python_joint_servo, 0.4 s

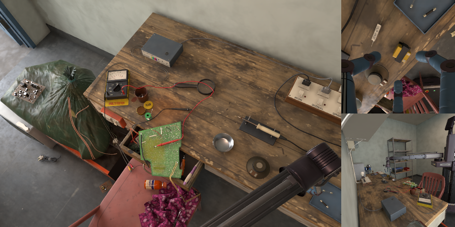R joints -18 276 276 0 -85 146, 1014 311 110, 8 3 -100, -62 -78 -7, 70, tips 0 -42 146, 37 21 147, -37 22 146. Torso joints 655. Camera 631 169 1059, 2 47 -88, 97 -22 -10
arm.servo_j([-0.312, 0.276, 0.276, 0.000, -1.484, 2.552])
arm.gripper.move(0.070)
arm.move_thumb(0.000, -0.042, 0.146)
arm.move_index(0.037, 0.021, 0.147)
arm.move_middle(-0.037, 0.022, 0.146)
torso.move(0.655)

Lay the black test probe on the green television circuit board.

arm.servo_j([-0.381, 0.275, 0.275, 0.000, -1.495, 2.307])
arm.gripper.move(0.046)
arm.move_thumb(0.000, -0.029, 0.147)
arm.move_index(0.027, 0.015, 0.147)
arm.move_middle(-0.027, 0.015, 0.147)
